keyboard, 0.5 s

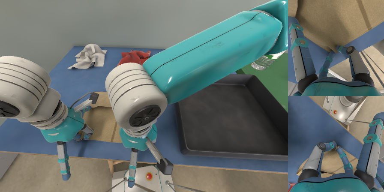R -14 332 92, 0 100 -1, -99 0 17, 7, tips 0 -9 123, 95 0 110, 0 12 123, -93 0 111. L -186 331 107, 1 100 0, 100 -1 4, 8, tips 0 10 124, 95 0 110, 0 -11 123, -96 0 108. Base. Head -9 52. Camera 345, 0 78 62, 100 0 0

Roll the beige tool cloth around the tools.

R> a5 w1 x7 thumb 0 2 -1 middle 0 -7 0 L> d4 x8 thumb 0 -10 -5 index -2 0 1 middle 0 13 -6 ring 3 0 3
